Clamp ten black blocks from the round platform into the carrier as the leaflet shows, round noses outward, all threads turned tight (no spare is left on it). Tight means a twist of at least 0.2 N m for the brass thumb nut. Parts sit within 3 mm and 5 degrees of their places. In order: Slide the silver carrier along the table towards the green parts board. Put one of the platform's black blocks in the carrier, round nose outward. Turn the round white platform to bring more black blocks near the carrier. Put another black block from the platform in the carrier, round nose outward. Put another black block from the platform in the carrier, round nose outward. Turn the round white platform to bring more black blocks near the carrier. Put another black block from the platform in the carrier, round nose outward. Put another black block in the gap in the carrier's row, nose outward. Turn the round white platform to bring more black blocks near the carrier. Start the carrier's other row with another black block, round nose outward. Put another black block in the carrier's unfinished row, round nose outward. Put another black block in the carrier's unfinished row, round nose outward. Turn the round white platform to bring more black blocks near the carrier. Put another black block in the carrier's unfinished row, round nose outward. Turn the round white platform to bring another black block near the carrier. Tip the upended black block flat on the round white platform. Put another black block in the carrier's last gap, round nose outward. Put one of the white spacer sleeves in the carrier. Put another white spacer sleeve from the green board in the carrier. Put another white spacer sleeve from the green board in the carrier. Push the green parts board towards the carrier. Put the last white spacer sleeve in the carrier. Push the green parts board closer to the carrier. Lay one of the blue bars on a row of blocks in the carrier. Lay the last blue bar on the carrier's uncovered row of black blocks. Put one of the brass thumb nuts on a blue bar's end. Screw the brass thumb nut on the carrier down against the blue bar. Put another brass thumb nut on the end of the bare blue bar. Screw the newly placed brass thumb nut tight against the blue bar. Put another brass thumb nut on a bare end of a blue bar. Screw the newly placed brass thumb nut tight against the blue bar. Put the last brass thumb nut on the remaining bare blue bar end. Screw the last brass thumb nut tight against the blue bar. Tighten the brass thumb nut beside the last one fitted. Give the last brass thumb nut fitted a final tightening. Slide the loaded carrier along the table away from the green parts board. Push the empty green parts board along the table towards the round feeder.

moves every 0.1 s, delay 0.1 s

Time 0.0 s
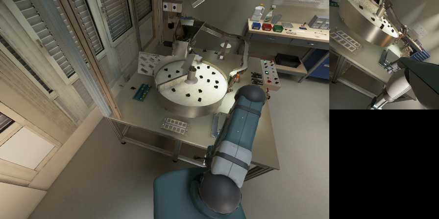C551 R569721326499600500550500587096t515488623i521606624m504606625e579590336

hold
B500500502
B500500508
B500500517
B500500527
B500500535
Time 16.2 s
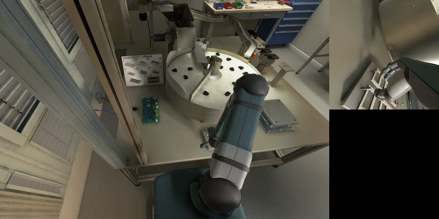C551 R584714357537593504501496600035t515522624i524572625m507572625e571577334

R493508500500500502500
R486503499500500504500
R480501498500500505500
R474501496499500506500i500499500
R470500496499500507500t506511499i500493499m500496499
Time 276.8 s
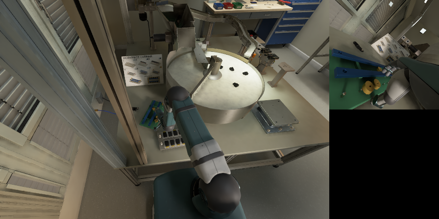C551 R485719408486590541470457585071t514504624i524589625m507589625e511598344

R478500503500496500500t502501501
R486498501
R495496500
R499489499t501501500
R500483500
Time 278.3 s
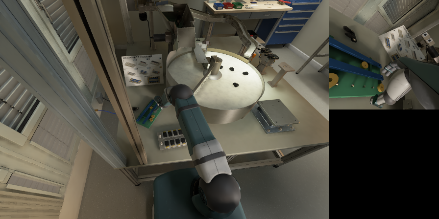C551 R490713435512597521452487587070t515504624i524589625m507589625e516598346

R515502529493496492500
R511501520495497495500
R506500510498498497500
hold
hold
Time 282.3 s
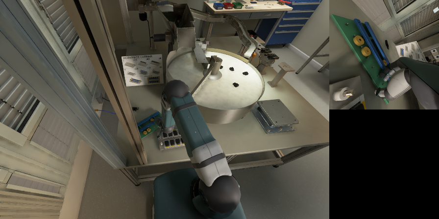C551 R491722388517594528434490574030t515524624i524568625m506569625e509587340

R500491499
R500485500i500501500
R500481500
R500481500
R500489500
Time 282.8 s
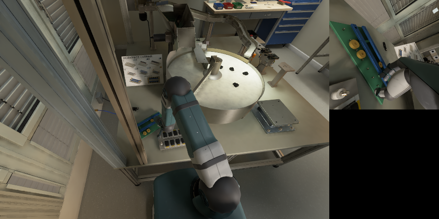C551 R491715387517594528434490574030t515524624i524569625m506569625e510582338

hold
hold
R489499501496501502500i500499500
R477498502493503504500t500504499i500497499m500498499
R465498504489504506500t499500500i500499500m499500500
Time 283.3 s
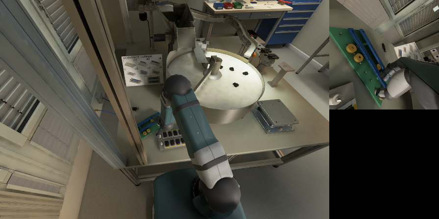C551 R488713387515596525435491575030t515524624i524569625m506569625e509579337

R459499504487506506500t500504500i500498500m500498500
R463499503489506505500t500507499i499497500m500497500
R473499501492504504500t500500501i500501500m501500500
R485499500496502502500t500498500m500501500
R494499500498501501500
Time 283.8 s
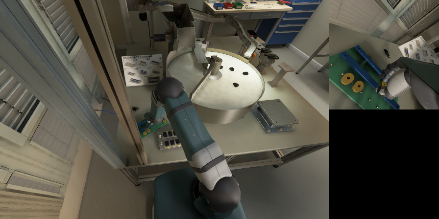C551 R471713388508599506442500582023t515529624i524566625m507567625e503579334

Rt500498500
hold
R500502499
R501509500
R501517500
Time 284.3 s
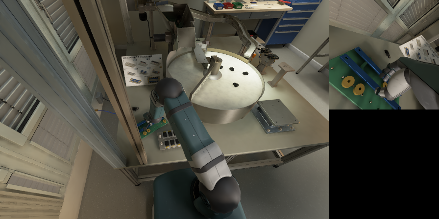C551 R470713388508600505443500582028t515526624i524568625m506568625e502579334

R501519500
R500515500
R501508500
R501503500
hold
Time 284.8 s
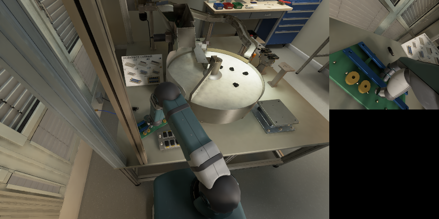C551 R471721388508600505443500582028t515525624i524568625m506568625e501586336

hold
Rt500505500i500495500m500496500
hold
Rt500505500i500495500m500496500
Rt500504500i500495500m500495500
Rt500504500i500495500
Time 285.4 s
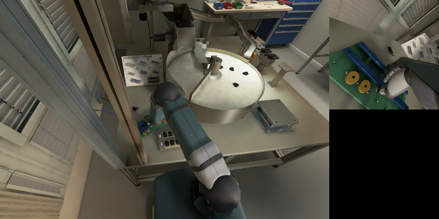C551 R471721388508600505443500582019t515530624i524563625m506564625e501586336

Rt500504500i500495500m500495500
Rt500504499i499498499m500499499
Rt501514495i499494497m500495497
Rt502523491i498489496m499491495
Rt503525490i498487495m499489495
Rm499488495
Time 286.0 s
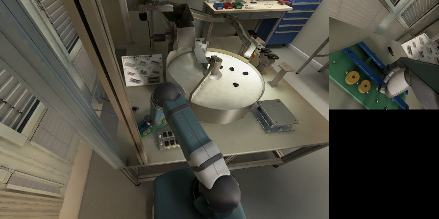C551 R471721388508600505443500582013t515534624i524561625m506561625e501586336

hold
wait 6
Rt504523491
hold
Rt505523491
Rt504523491
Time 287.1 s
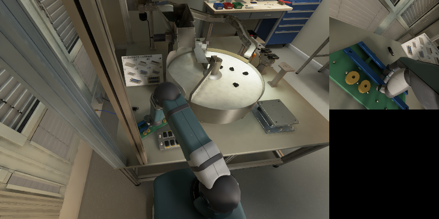C551 R471721388508600505443500582012t516533624i524561625m506561625e501586336

hold
Rt502524491
hold
hold
hold
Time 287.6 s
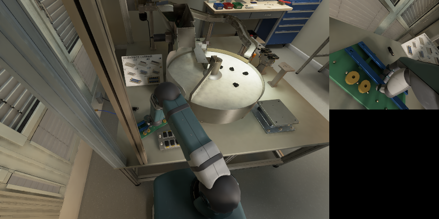C551 R471721388508600505443500582012t516533624i524561625m506560624e501586336

R500492500
R500484500
R500481500
R500483500
R500490500
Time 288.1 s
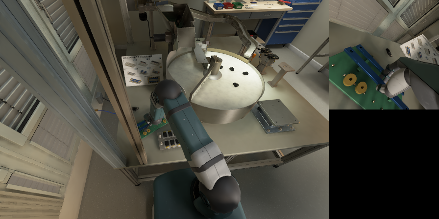C551 R470716388508600505443500582012t516533624i524561625m506560624e502581335

hold
hold
hold
R510497494500502501500
R521494487500504501500
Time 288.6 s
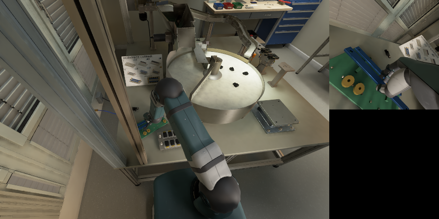C551 R471713388508600505443500582012t516533624i524561625m506560624e502579334

R533490480500505501500
R540489475500506501500
R544489473500508501500
R546489473499509501500
R546489473499509501500
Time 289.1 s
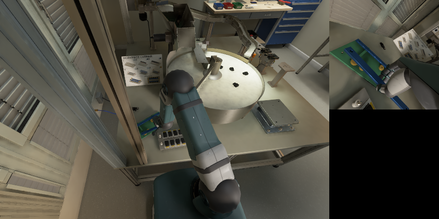C551 R489708376506600505453499588012t516533624i524561625m506560624e509571332

R547490473500510501500
R547493472500511501500
R547497473500511501500
R543499475500511500500
R538501478499510500500
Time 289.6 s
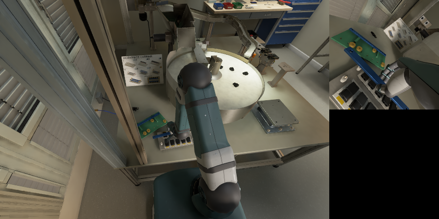C551 R513704361504600504471497596012t516533624i524561625m506560624e521564332

R527507485499507500500
R515513492500504500500
R507510498
hold
hold
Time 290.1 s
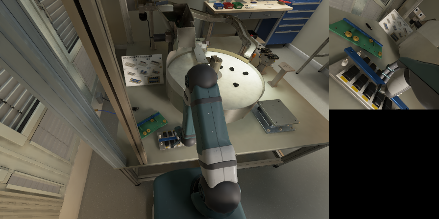C551 R522708355504600503480498598012t516533624i524561625m506560624e528568336

hold
R500501500
R500503500
R501504499
R501505499
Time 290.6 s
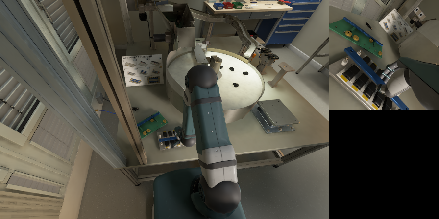C551 R522709355504600503480498598012t516533624i524561625m506560624e528569336

R501505500
R500505500
R500506500
R500506500
R500505501
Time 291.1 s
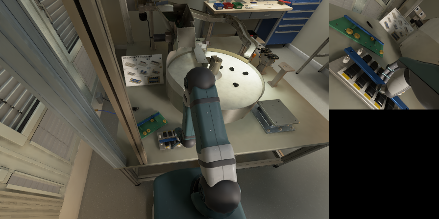C551 R523712355504600503480498598012t516533624i524561625m506560624e528572338

R500505500
R500506500
R500506500
R500505500
R500505500
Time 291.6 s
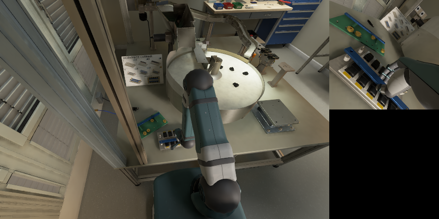C551 R523715355504600503480498598012t516533624i524561625m506560624e528576340

R500505500
R501504500
hold
hold
R500501499t503522492i498489496m500490496
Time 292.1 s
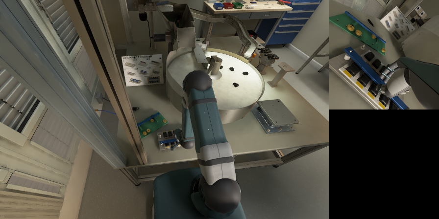C551 R523717355504600504480497598012t516533624i524561625m506560624e528578341

R500500499t501510497i499495498m500495498
Rt500499500i500501500m500501500
R500497500t500498500i500503500m499503500
R500488500t500496500i500504500m500505500
R498480502500499500500t500494500i500506500m500507500
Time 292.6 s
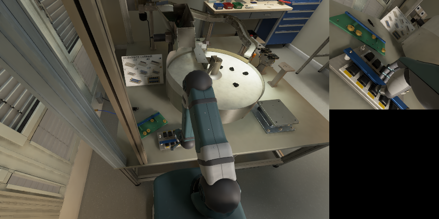C551 R523716355504600503480498598017t516531624i524563625m506563625e528577341

R490480507500497500500m500505500
R481485513500495500500t499496500
R471492521500492499500
R464497525500491499500
R459500528499490499500
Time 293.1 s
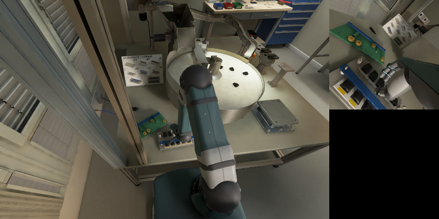C551 R513708362505600504471498596028t515525624i524568625m506568625e524568335

R457500529500491500500
R456501529500492500500
R456502529500492500500
R456502529500492499500
R457503529500493499500
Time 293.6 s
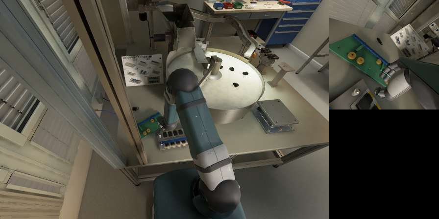C551 R492709378506600504456499590028t515525624i524568625m506568625e513570333

R457505529500494500500
R457505529501494500500
R458505528501494500500
R461505526500495500500
R469505521500496500500
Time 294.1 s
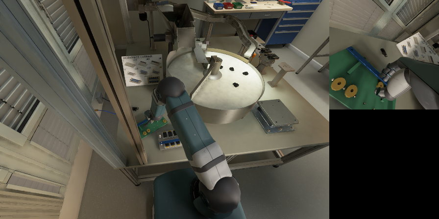C551 R470712394507600504446500584028t515525624i524568625m506568625e504579334

R478503514501497500500
R488501507
hold
hold
hold
R500509500
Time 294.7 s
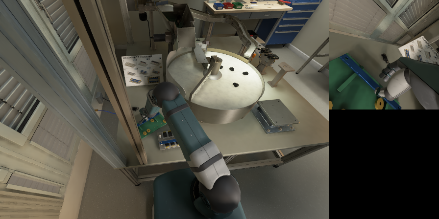C551 R462713399507600505443500582028t515525624i524568625m506568625e500585335

R501517501
R501519501
R501515500
R500508499
hold
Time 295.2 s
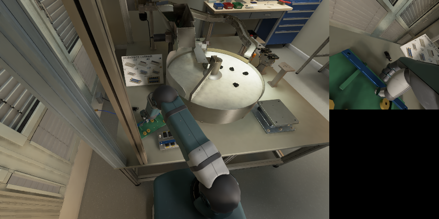C551 R462720399507600505443500582028t515525624i524568625m506568625e499591337

R500500500
hold
Rt500505500i500495500m501496500
hold
Rt500505500
Rt500504500i500495500m500496500
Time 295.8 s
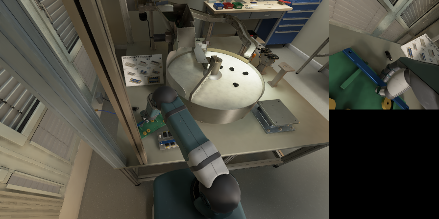C551 R462721399506600505443500582021t515529624i524564625m507565625e499591337

Rt500504500i500495500m500496500
Rt500504500i500495500m500496501
Rt500499500i499500500m500496501
Rt500505498i499497499m499499499
Rt501516495i498492497m499495497
Rt503525491i498488496m499491495
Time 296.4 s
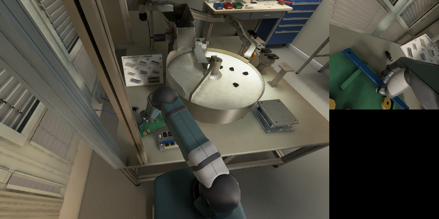C551 R462721399506600505443500582015t515531624i524561626m506561625e499591337

Rt503526490i498487495m500489495
hold
Ri498486495
Rm499488495
hold
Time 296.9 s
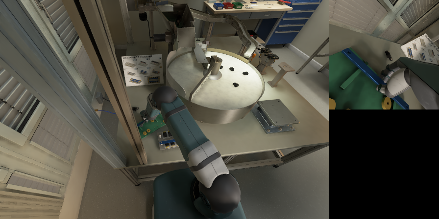C551 R462721399506600505443500582012t515533624i524560625m507561625e499591337

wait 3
Rt504524491i497487495
Rt505524491
hold
hold
Rt503524491
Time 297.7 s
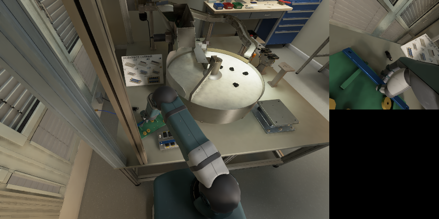C551 R462721399506600505443500582012t516533624i524560625m507560625e499591337

hold
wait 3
R500492500
R500484500
R500481500
R500483500
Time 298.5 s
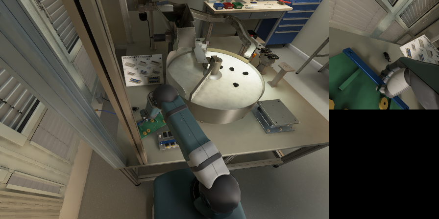C551 R462716399506600505443500582012t516533624i524560625m507560625e499589336

R501490500
hold
hold
hold
R511498494500501500500
R523496488500503500500
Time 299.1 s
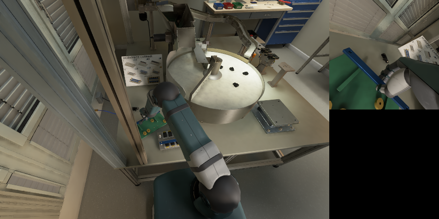C551 R462713399507600505443500582012t516533624i524560625m507560625e500585335

R537494482500506501500
R545493478500508501500
R549492476500509501500
R550492475500509501500
R551492475500510501500
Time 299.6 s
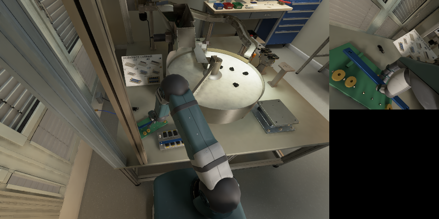C551 R481710389505600505452498588012t516533624i524560625m507560625e508575334

R552492476500511501500
R552492476500511501500
R551493476499511501500
R547494478499511501500
R542496481500510501500
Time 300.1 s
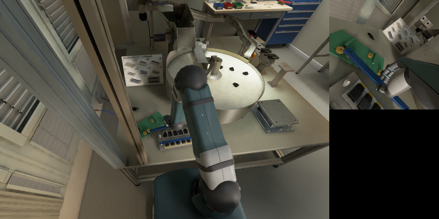C551 R507706375503600504470497595012t516533624i524560625m507560625e521567334

R530503487500507500500
R518510493500504500500
R508509497
hold
hold
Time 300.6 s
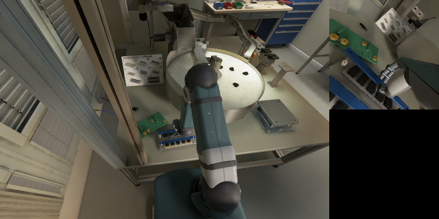C551 R520708369502600504481497598012t516533624i524560625m507560625e528568336

hold
R501500501
R501502501
R501504500
R501506500501500500500
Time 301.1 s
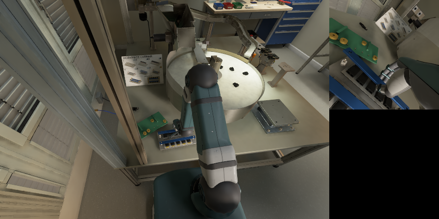C551 R520708369503600504481497598012t516533624i524560625m507560625e528568336

R500506500
R500506500
R500505500
R500505500
R500505500
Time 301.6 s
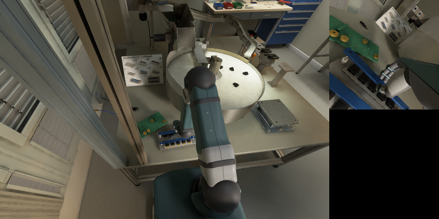C551 R520711369503600505481496598012t516533624i524560625m507560625e528572338

R500506500
R500506500
R500506500
R500506500
R500505500
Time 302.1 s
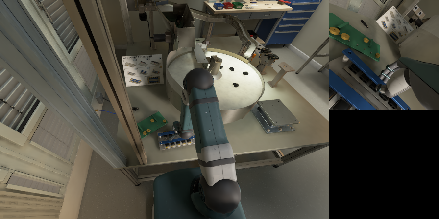C551 R520714369503600505481496598012t516533624i524560625m507560625e528575340

R500505499
R500504499
R500505500
hold
R500499500
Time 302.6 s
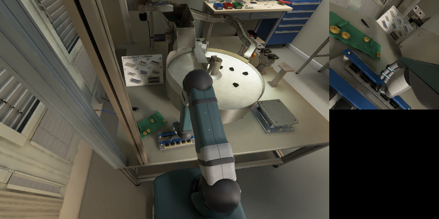C551 R520716370503600505481496598012t516533624i524560625m507560625e528576341

hold
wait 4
R501501500
R501502500
R500503499
R500505499
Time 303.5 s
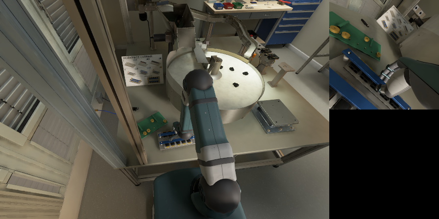C551 R520716369503600505481496598012t516533624i524560625m507560625e528576341

hold
hold
Rt503520493i498490496m499491496
Rt501508498i499496499m500497499
R500503500t500499500i500501500m500501500
R500501500t500497500i500503500m500503500
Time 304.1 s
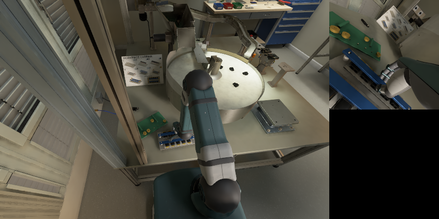C551 R520716369503600505481496598013t516532624i524560625m507560625e528576341

R500490500t500495500i500505500m500505500
R498480503t500485500i501516500m500516500
R491479512499499501500t499482500i500518500m499518500
R483487523499498501500t499487500
R476497534498497501500
